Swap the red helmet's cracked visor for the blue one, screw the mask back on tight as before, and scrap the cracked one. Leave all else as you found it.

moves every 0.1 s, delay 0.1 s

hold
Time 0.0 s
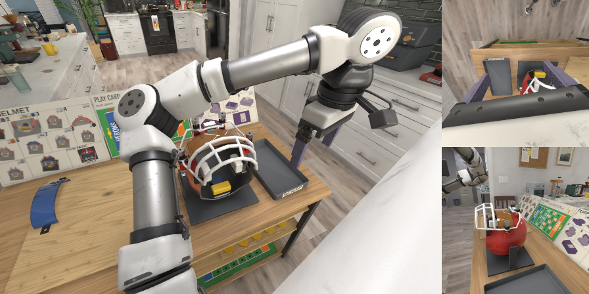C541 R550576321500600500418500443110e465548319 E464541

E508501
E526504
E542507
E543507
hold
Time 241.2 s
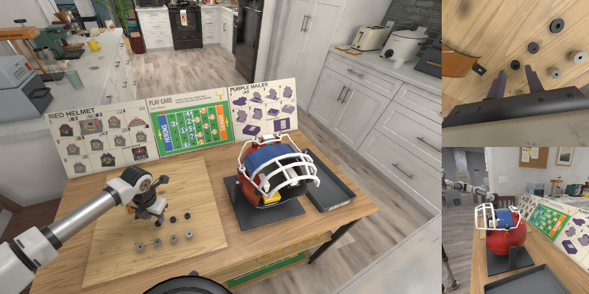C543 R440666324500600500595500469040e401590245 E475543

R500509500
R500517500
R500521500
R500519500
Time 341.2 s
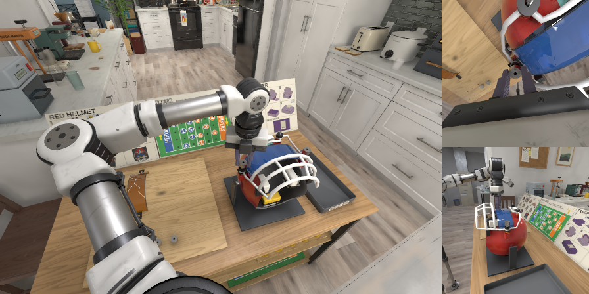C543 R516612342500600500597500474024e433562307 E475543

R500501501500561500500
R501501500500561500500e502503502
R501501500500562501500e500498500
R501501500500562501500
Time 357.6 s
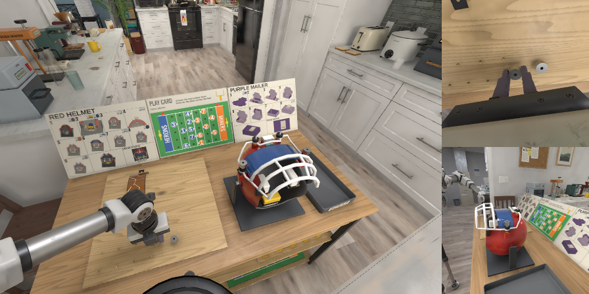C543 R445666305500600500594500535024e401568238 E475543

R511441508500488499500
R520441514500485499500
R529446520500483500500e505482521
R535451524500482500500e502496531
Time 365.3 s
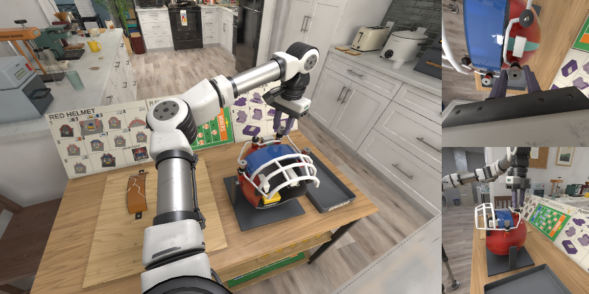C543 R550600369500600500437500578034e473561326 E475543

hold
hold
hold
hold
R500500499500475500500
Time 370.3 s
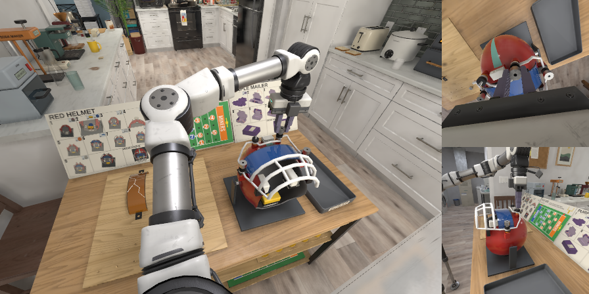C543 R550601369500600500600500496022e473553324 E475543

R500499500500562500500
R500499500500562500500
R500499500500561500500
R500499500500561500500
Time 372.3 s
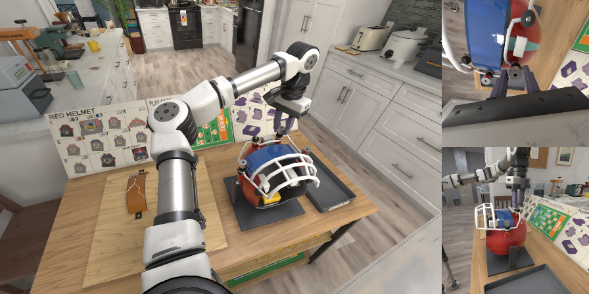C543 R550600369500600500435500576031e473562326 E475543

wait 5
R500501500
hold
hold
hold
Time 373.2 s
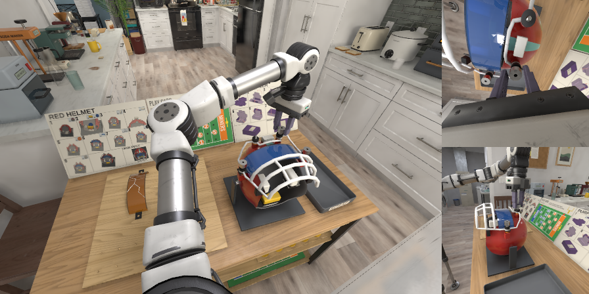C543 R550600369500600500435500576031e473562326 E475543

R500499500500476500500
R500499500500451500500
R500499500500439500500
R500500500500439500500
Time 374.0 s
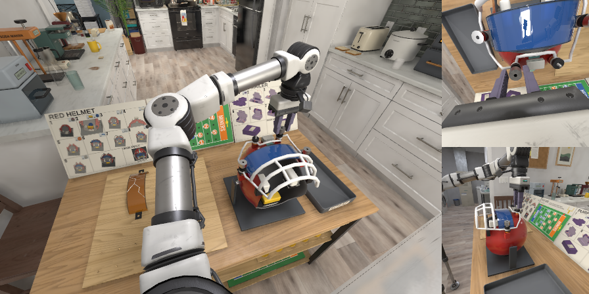C543 R550600369500600500410500456031e473558325 E475543

R500500500500439500500
R499500501500438500500
R500499500500438500500
R500500500500438500500
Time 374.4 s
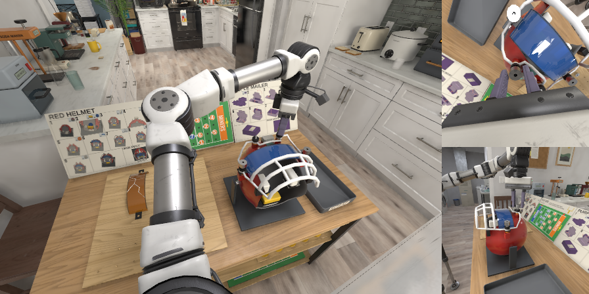C543 R550600369500600500478500403031e473554324 E475543

R501499500501439500500e500485495
R500500500501439500500
R500499500500438500500
R500500500500438499500e500500500
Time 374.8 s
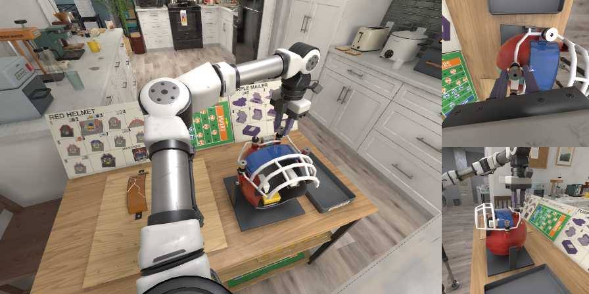C543 R550601369500600500561500421031e473549323 E475543

R500500500500439499500
R500501500500439500500e499499499
R500500500500438500500e501501501
R500500500500438500500
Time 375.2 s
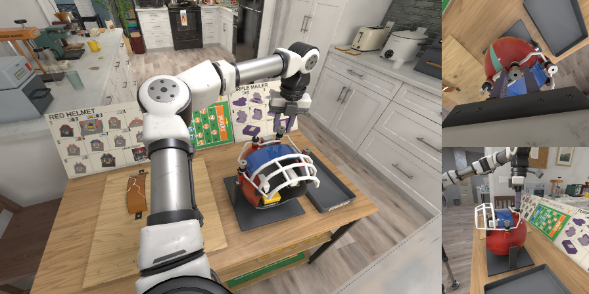C543 R550601369500600500600500497031e473548322 E475543

R499500500500438500500e500503501
R500499500500439500500e500503501
R500500500500439500500
R500500500500438500469e501500501
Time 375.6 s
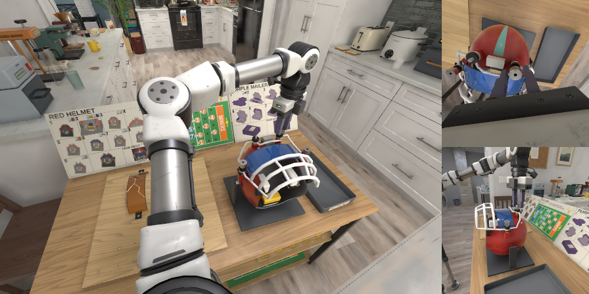C543 R550600369500600500566500575031e473549322 E475543

R500500500500438500500
R500501500500442500500e501497499
R500500500500463500500
R500500500500485500500
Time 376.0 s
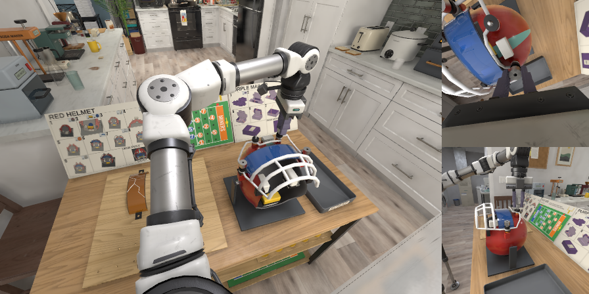C543 R550600369500600500489500599024e473547322 E475543

hold
hold
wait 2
R500500500500525500500
R500500500500550500500
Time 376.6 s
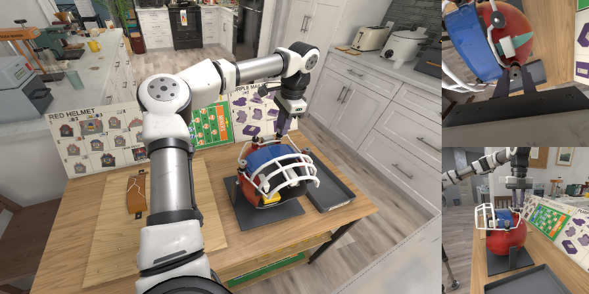C543 R550600369500600500483500599024e473547322 E475543

R500500500500561500500
R500500500500561501500
R500500500500561501500
R500500500500562500500
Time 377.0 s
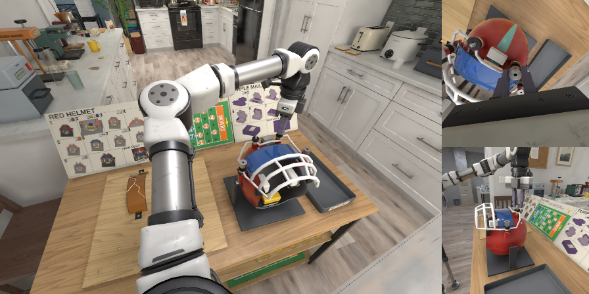C543 R550600369500600500557500582024e473551323 E475543

R500500500500562500500
R500500500500562500500
R500500500500562500500
R500500500500562500500
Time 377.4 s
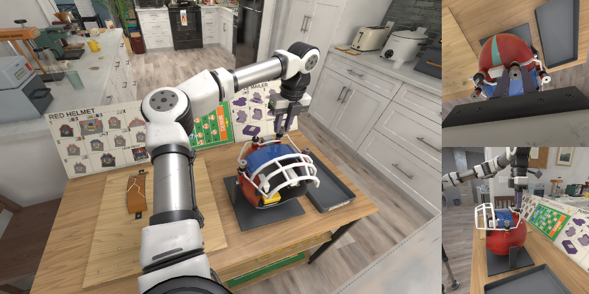C543 R550600369500600500600500508024e473555324 E475543

R500500500500561500500e501512504
R500501500500561500500
R500501500500562500500
R500501500500562501500
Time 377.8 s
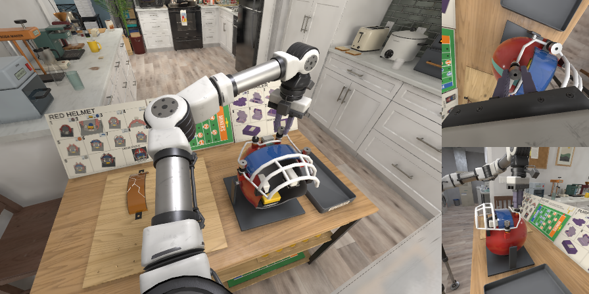C543 R550601369500600500561500421024e473560326 E475543

R500501500500562501500e501495499
R500501500500562500500
R500501500500562500500
R500501500500561500500
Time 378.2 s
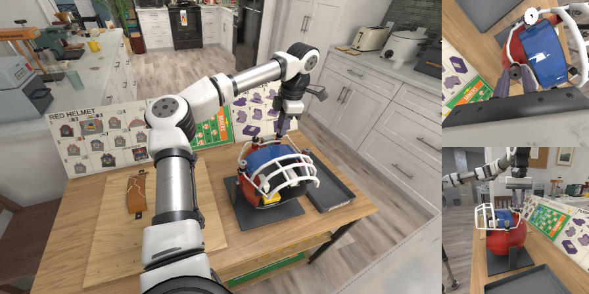C543 R550601369500600500488500401024e473559326 E475543

R500501500500561500500e500500500
R500501500500562500500e499493498
R500501500500562500500
R500501500500562500500
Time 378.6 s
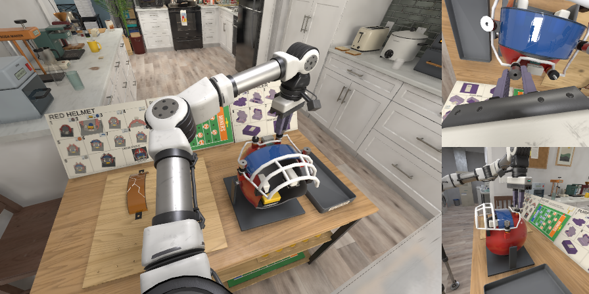C543 R550601369500600500416500446024e473559326 E475543

R500501499500562500500
R500501499500562500510
R500501499500562500508
R500501499500558500500
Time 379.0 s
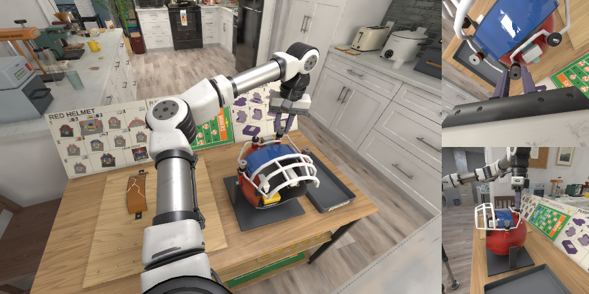C543 R550601369500600500405500531024e473561326 E475543

R500500500500537500500
hold
R500500500500502501500
R500500500
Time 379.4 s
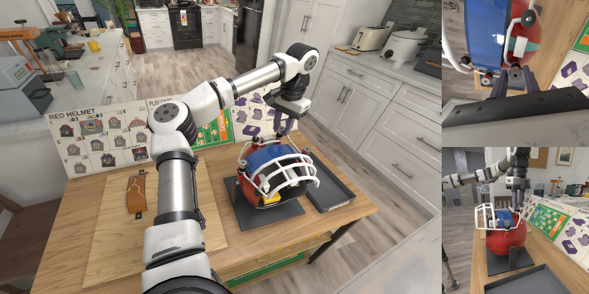C543 R550601369500600500435500576032e473563327 E475543

R500500500500500500500
hold
hold
R500500500500475500500
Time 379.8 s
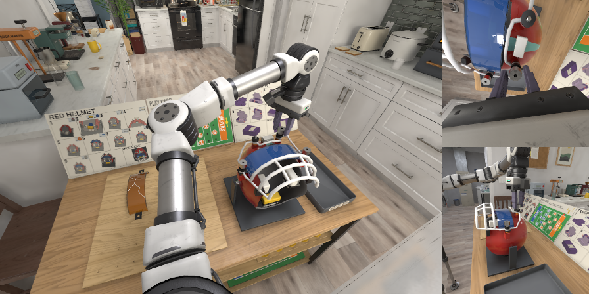C543 R550601369500600500435500576032e473563327 E475543

R501499501500451500500e500483496
R500499501500439500500
R500499500501439500500
R500500500500439500500
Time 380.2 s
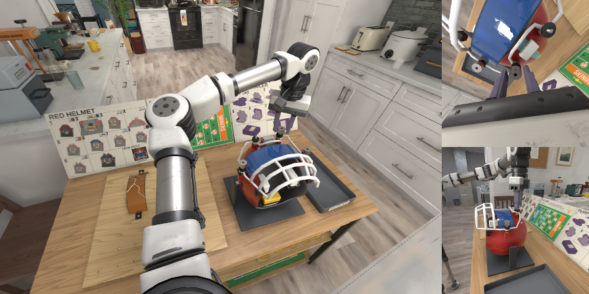C543 R550601369500600500405500531032e473558325 E475543

R500500500500438500500
R500500500500438500500
R500500500500438500500
R499500500500438500500
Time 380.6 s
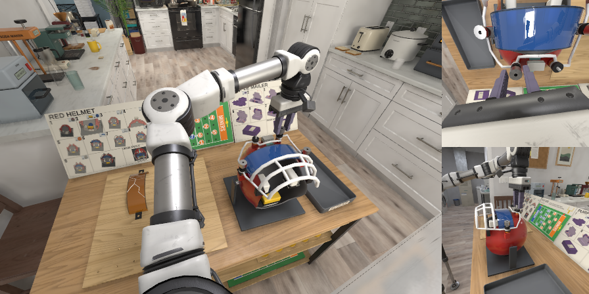C543 R550601369500600500416500446032e473554324 E475543

R500499500501438500500e499492497
R500500500501439500500
R500500500500439500500
R500500500500438499500
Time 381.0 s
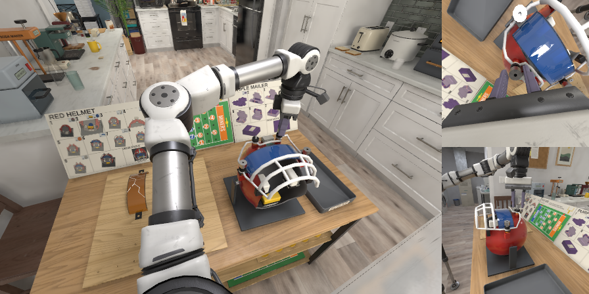C543 R550601369500600500488500401032e473551323 E475543

R500500500500438499500e499493497
R500500500500439500500e500496498
R500500500500439500500e500504502
R501500500500438500500
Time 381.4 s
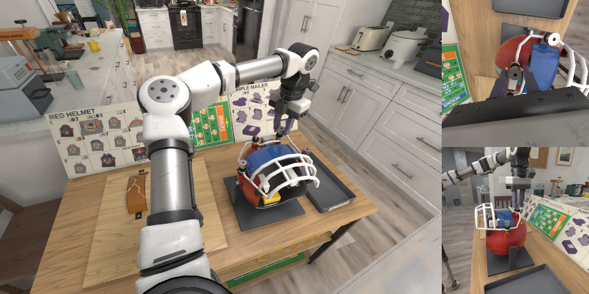C543 R550601369500600500569500428032e473548322 E475543

R500500500500438500500e499499499
R500500500500438500500e499502500
R500500500500439500500
R500500500500439500500e500502501
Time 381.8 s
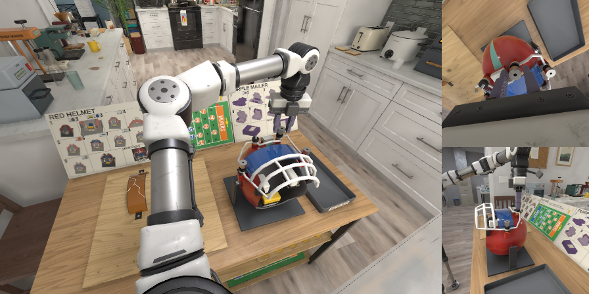C543 R550601369500600500600500508032e473548322 E475543

R500499500500438500500e500502501
R500500500500438500500
R500500500500438500468e500500500
R500500500500439500500e501502501
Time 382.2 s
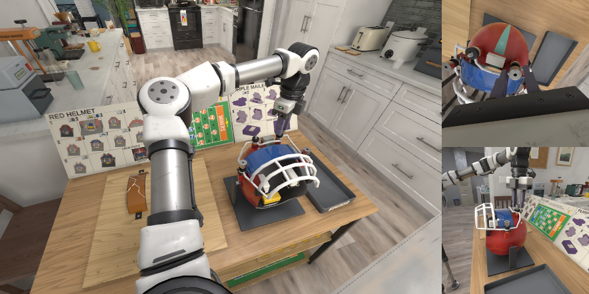C543 R550601369500600500557500582032e473548322 E475543

R500501500500443500500
R500500500500463500500
R500499500500485500500
R500499500
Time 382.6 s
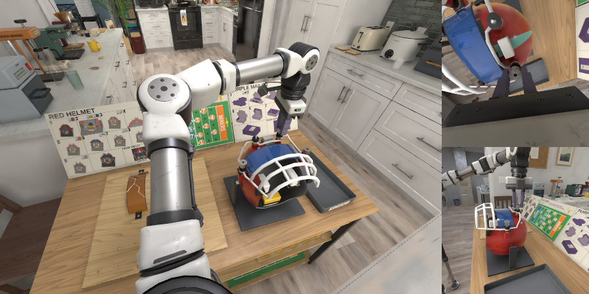C543 R550601369500600500486500599024e473547322 E475543

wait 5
R500498500
hold
hold
R500498500500524500500
R500498500500549500500
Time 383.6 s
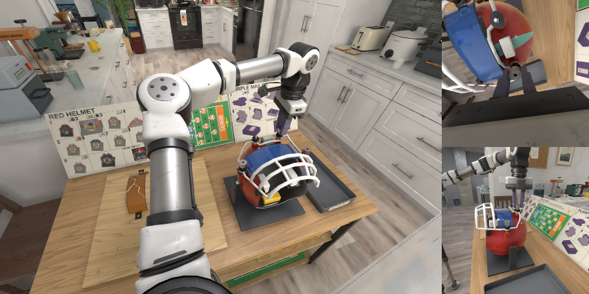C543 R550601369500600500484500599023e473547322 E475543

R500498500500561500500
R500498500500561500500
R500499500500561500500
R500499500500562500500
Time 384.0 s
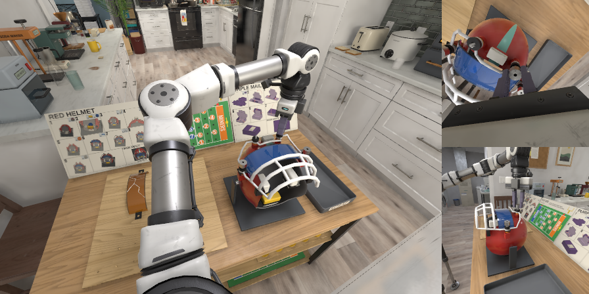C543 R550601369500600500557500582023e473551323 E475543

R500499500500562500500
R500499500500562500500
R500499500500562500500
R500499500500562500500
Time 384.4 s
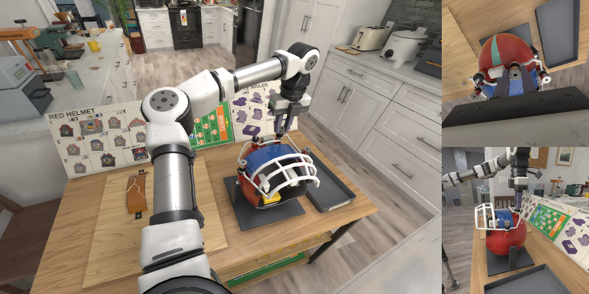C543 R550601369500600500600500508023e473555324 E475543

R500499500500561500500e501511504
R500499500500561500500
R500499500500562500500
R500499500499562500500
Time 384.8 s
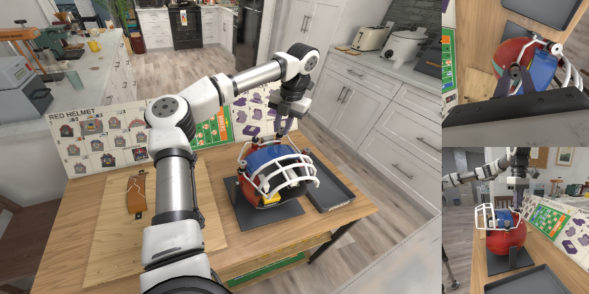C543 R550601369500600500570500428022e473559326 E475543

R500499500499562500500e501497499
R500499500500562500500
R500499500500562500500
R500499500500561500500
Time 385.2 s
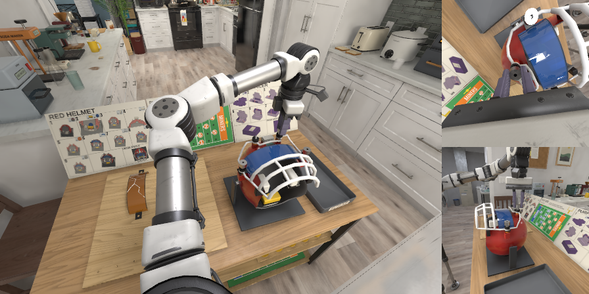C543 R550601369500600500488500401022e473559326 E475543

R500499500500561500500e501498500
R500499500500562500500e500491498
R500499500500562500500
R500500500500562500500
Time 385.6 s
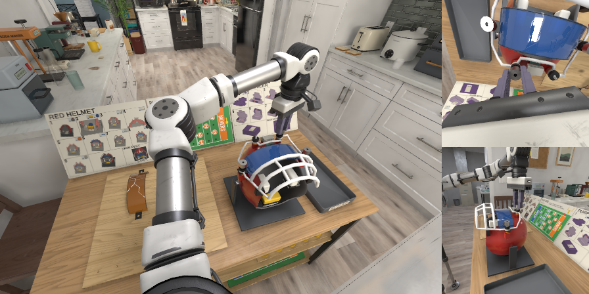C543 R550601369500600500410500456022e473559326 E475543

R500500500500562500500
R500500500500562500510
R500500500500561500509
R500500500500557500500
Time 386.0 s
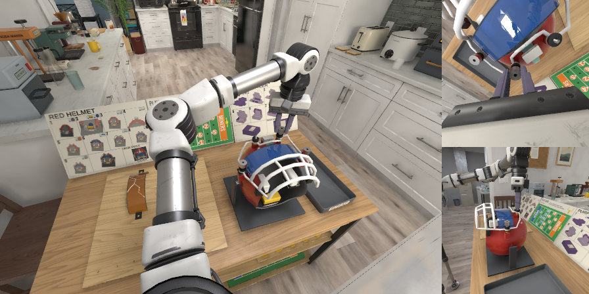C543 R550601369500600500405500531022e473561326 E475543

R500500500500537501500
R500500500500515501500
R500500500500503500500
hold
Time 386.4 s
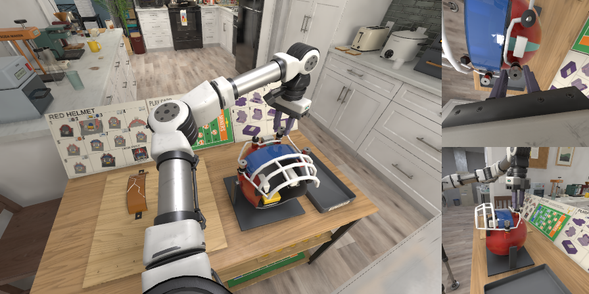C543 R550601369500600500435500576032e473563327 E475543

hold
hold
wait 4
R500501500
hold
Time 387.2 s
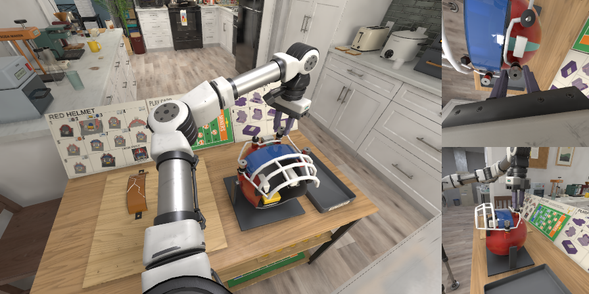C543 R550601369500600500435500576031e473563327 E475543

hold
hold
R500500500500475500500
R501499500500451500500e499484496
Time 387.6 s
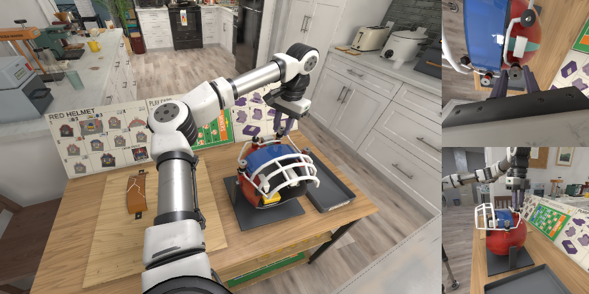C543 R550601369500600500433500575031e473563327 E475543

R500499500500439500500
R500499500500439500500
R500500500500439500500
R500500501500438500500e500487496
